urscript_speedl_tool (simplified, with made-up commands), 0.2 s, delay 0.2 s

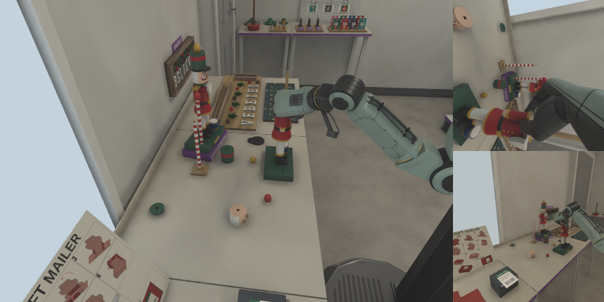R 177 479 819, 6 65 76, -99 -5 12, 5, tips 20 40 148, 21 73 150, 8 54 75, -13 51 67. Base. Camera 739, -2 61 80, 100 3 0

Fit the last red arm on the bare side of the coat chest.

speedl(in_tool([0.005, 0.000, 0.004, 0.00, 0.00, 0.00]), a=5)
rq_move(255)
set_thumb([0.000, 0.000, 0.000])
set_index([0.000, 0.000, 0.000])
set_middle([0.000, 0.000, 0.000])
set_ring([0.000, 0.000, 0.000])
set_base([0.000, 0.000, 0.00])
